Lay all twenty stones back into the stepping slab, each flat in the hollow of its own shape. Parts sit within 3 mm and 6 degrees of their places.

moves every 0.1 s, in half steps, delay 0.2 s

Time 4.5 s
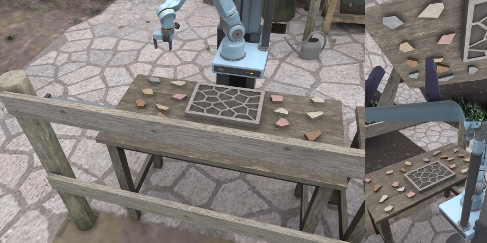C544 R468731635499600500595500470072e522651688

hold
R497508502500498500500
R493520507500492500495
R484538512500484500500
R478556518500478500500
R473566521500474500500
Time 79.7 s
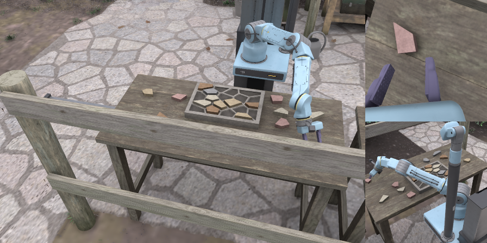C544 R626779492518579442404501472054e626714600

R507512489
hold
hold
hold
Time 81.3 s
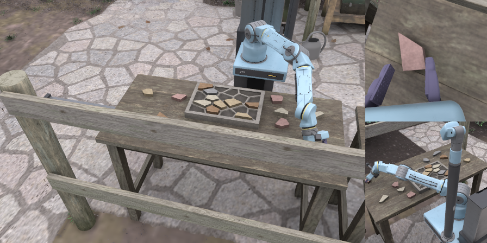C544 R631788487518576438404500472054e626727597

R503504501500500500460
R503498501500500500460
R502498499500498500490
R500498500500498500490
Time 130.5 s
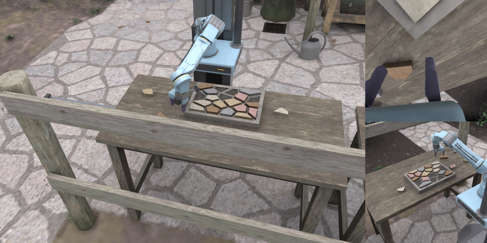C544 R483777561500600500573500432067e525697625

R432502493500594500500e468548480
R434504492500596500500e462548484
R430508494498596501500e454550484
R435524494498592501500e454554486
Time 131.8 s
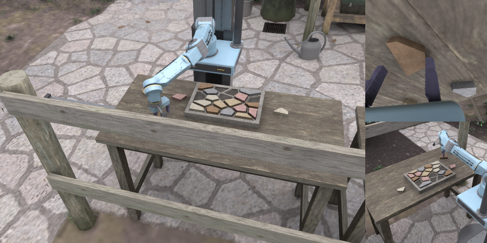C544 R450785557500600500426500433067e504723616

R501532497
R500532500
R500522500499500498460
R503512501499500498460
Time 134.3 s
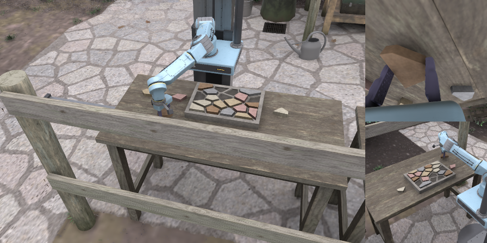C544 R456783561500600499442499418053e513715617

R592484556503416501500
R593492558503414501500
R590496557502414499500
R590498557502414499500e542436552
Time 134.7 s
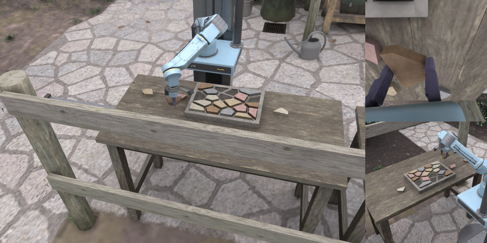C544 R473774572500600499492499400053e530694626

R590500557502416499500
R589502555503418501500
R586504555501418502500
R579508547500426500500
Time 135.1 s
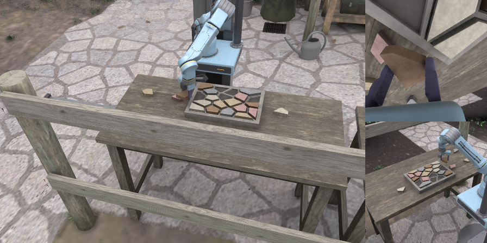C544 R495774586501600500561499421053e539679638

R558506537502444499500
R538504523502464499500
R518502510500484500500
hold
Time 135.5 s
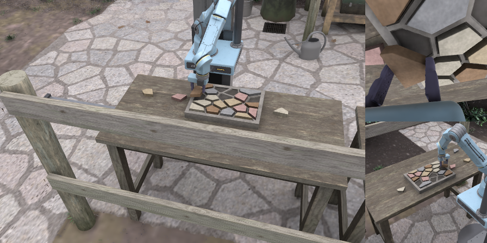C544 R511776597500600500593500465053e542670648

hold
hold
hold
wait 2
R500500500
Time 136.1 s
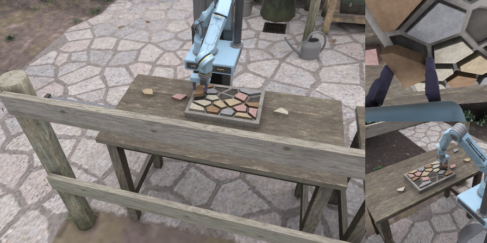C544 R514776598500600500596500471053e542669649

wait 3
R498514501500498500500
R499528503498498501500
R501532502
R501526502
R498520501
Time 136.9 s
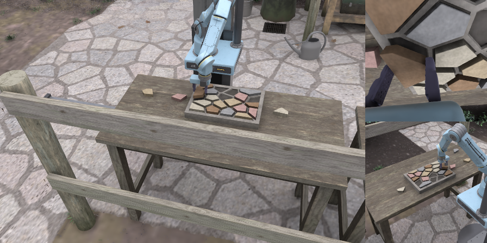C544 R513780598500600500596500472053e542670647

R500514500e505510492
R500506500e505508497
R500502500e502502499
Re499500498
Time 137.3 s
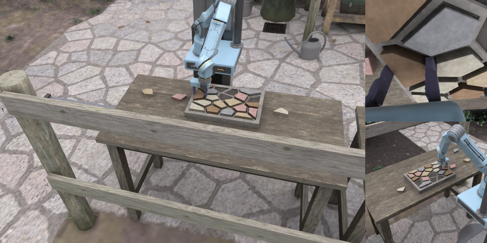C544 R514784598500600499596500472053e542673645

hold
R500502500500500500510
R500502500500500500503
hold
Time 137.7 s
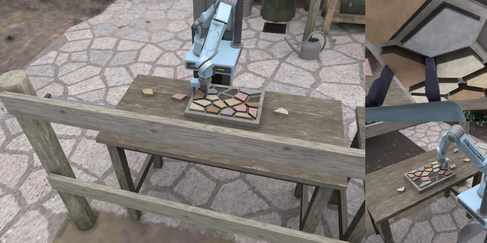C544 R514785598500600499596500472053e542673645

hold
hold
hold
hold
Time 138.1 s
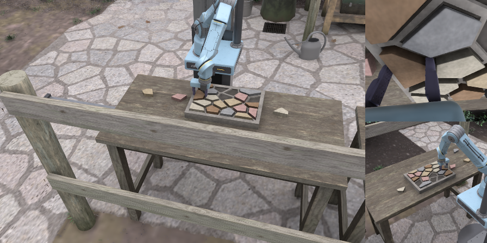C544 R514785598500600499596500472056e542673644

R500476500
R496456498500496500500
R474460495500486500500
R444480490501474502508
R411490482501458502500
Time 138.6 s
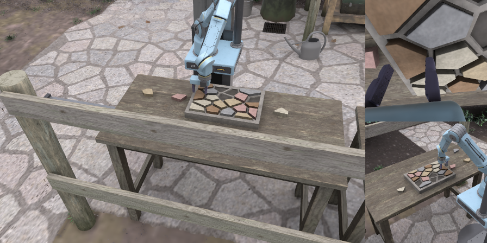C544 R513780598500600499596500473056e542671647

R389496480502446503500e421510476
R377500477502442503500e416516475
R382502477502442503500e414518478
R379500479502440503500e411522482
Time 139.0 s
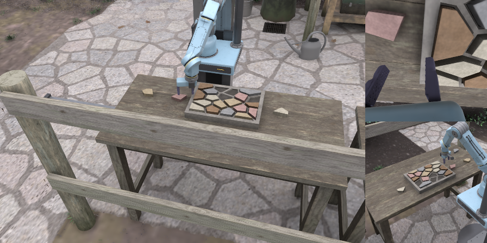C544 R492777594498600500600502508064e529671644

R379500479502440503500
R380500478502442503500
R380502478502442503500
R381502480505442504500
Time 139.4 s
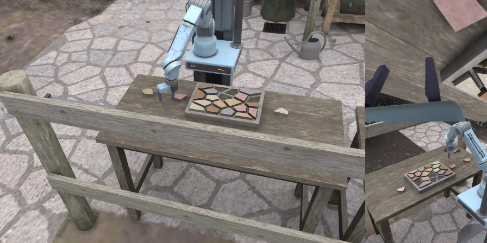C544 R465777589495600500586504552064e509675640

R380500478505442504500
R382504477505442504500
R382510477505444504500e418564492
R380526478504442502500e416580491
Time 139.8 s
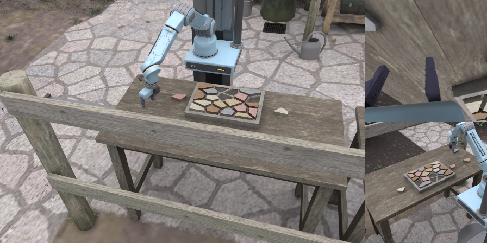C544 R442777584492600501559504580064e489684638

R391540481506446501500
R415538485504458502500
R446530489502474503500
R475514494501488502500
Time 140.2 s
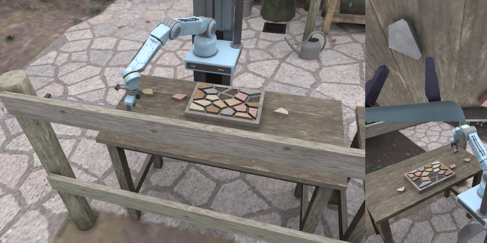C544 R414783579489599501517501599064e471701636

R493504497500496500500
hold
hold
hold
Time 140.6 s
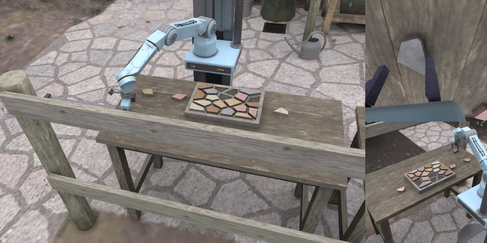C544 R409786578488599501508500600064e465710636

hold
R500516500
R500532500498500501500
R500532500
R500520500500500500460
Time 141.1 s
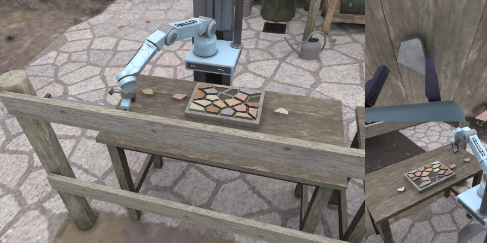C544 R409787578488599501508500600064e465710636

R501510497500500500460
R500504496500500500460
R501500497500500500460
R499500498500500500490
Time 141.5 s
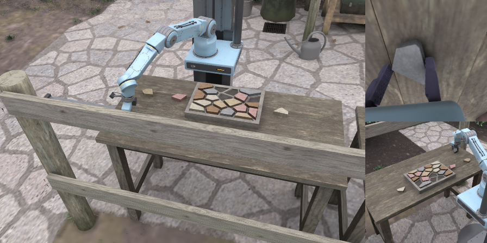C544 R409792578488599500508501600051e464712635

R499500498500500500490
R500500500500500500490
hold
hold
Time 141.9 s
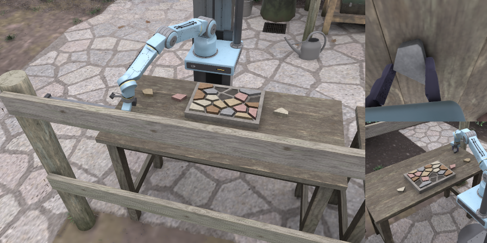C544 R409792577488599500508501600050e464713635

hold
R514480503500502500500
R534458505500504500500
R561434507500506500500
R585426511500508500500
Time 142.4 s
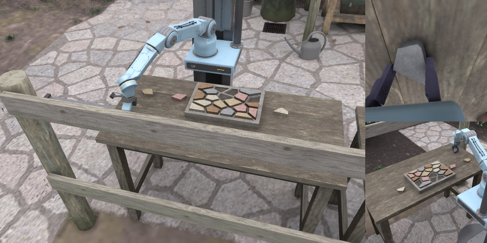C544 R410791578488599501509500600050e465711635

R601434515500510500500
R604452515500512500500
R606474514500512500500
R608490515500510500500
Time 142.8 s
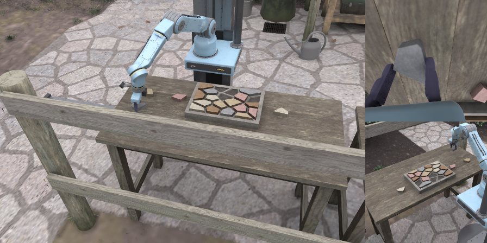C544 R427776580488599501514501599050e478692638

R608500515502510499500e575458503
R607500516502512499500
R607498516501512502500
R604498515501510502500
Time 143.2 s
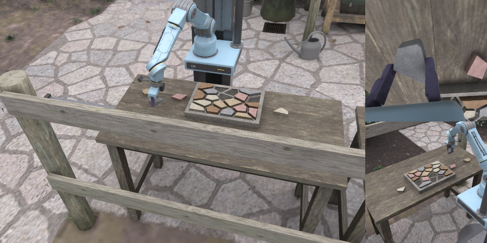C544 R450773584488599502523501597050e493679640

R607498516500510500500
R606498514500512500500
R606498514500512500500
R606500514502510499500
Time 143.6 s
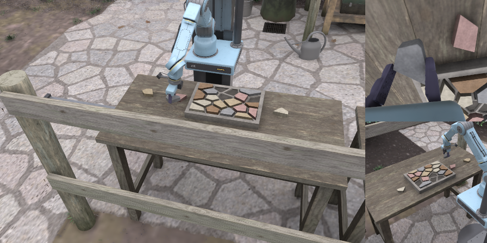C544 R471773587488599503530501595050e508672643

R604500515502510499500e565488514
R604500515500510500500e566490515
R606498514500510500500e563490517
R604498515500512500500
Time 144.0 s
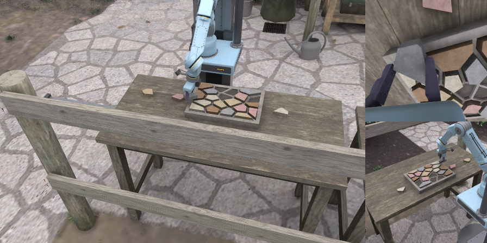C544 R497773591489599505539500592050e523669646

R604502515500512500500
R605506517500510500500
R601508515500510500500
R596512513500510500500
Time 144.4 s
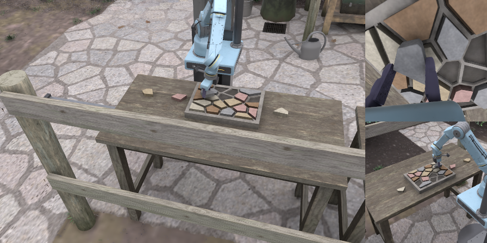C544 R520774595489599506547500588050e536667650

R567510510500508500500
R541506505
R520502502
hold
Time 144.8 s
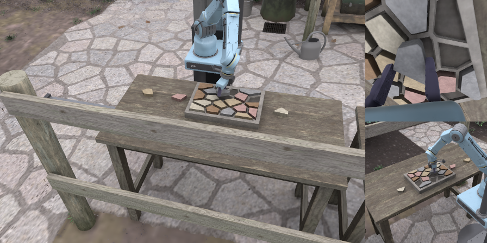C544 R540776598489599507553500585050e547668652

hold
hold
R501514502
R502526503499502498500
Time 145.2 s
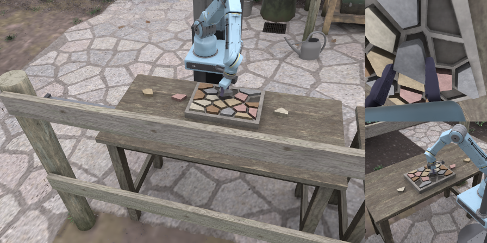C544 R543776599489599507554500584050e548668652

R501530502e509516488
R498528501
R501522502
R500514500
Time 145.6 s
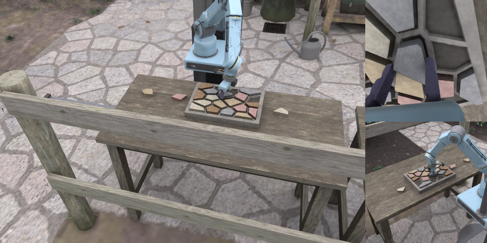C544 R543782599490599506554500584050e549671650

R500506500
R500502500
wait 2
R500502500500500500510
R500502500500500500503
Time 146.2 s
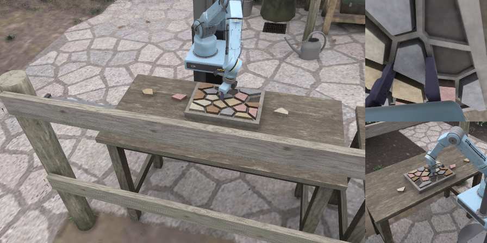C544 R543784599490599506554500584050e550672649

hold
hold
hold
hold
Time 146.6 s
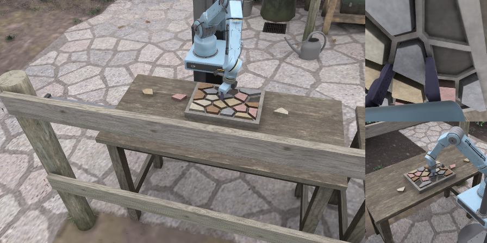C544 R543785599490599506554500584054e550673649

hold
R500478500
R497458502500496500500
R478462507502488499500
R454478510501480497515
R424490514501468494500
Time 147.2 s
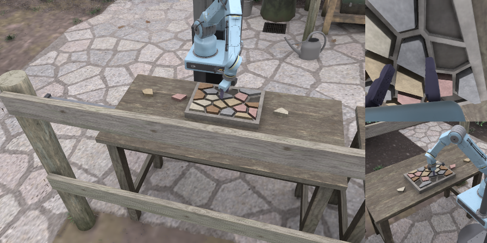C544 R542779600490599506552500585054e549670651

R399496520502456492500
R390500519502450492500
R388500520500448493500e415484503
R389498522500448493500
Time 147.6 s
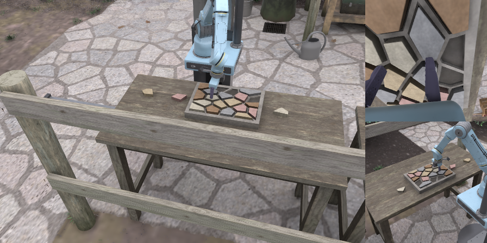C544 R524777603493600505527497596069e535665652

R389500522500450493500
R391506521499450494500
R391512521499450494500
R391526521499450494500
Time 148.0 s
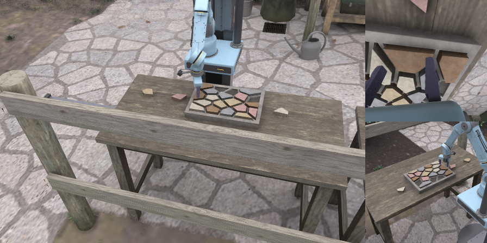C544 R499777607496600503488497599069e515662653

R397538520497454495500
R424534514498466497500
R451524509499478498500
R479512504
